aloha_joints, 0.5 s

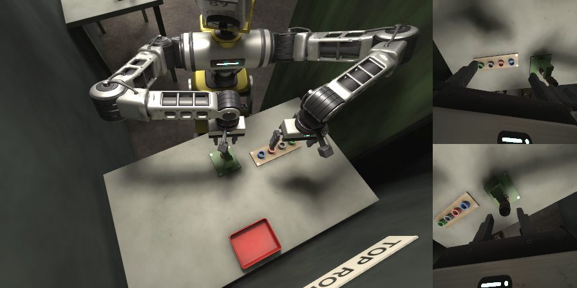R joints 110 22 -94 111 -72 87 -92, 345 -26 168, 0 0 -100, 0 -100 0, 50. L joints 129 43 -112 107 -62 88 -121, 399 175 225, 0 0 -100, 0 -100 0, 110. Torso joints 340. Base. Camera 645 -80 793, -42 3 -91, 8 100 0
[2.253, 0.751, -1.952, 1.874, -1.077, 1.538, -2.120, 1.00, 1.913, 0.376, -1.643, 1.938, -1.251, 1.511, -1.600, 0.46, 0.340, 0.000, 0.000, 0.000]

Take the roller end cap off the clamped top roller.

[2.253, 0.751, -1.952, 1.874, -1.077, 1.538, -2.120, 1.00, 1.872, 0.375, -1.676, 1.961, -1.305, 1.473, -1.583, 0.46, 0.340, 0.000, 0.000, 0.000]
